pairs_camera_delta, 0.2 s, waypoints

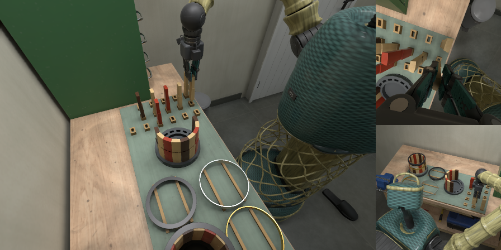R 14 -223 807, -1 65 76, 92 -29 27, 13. Base. Camera 653, 1 -65 -76

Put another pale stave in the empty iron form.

position x=-2 y=+11 z=-45 rotation rx=+0.0 ry=-2.6 rz=-3.0 grip=-6 | base forward=+0 left=+0 turn_left=+0.0
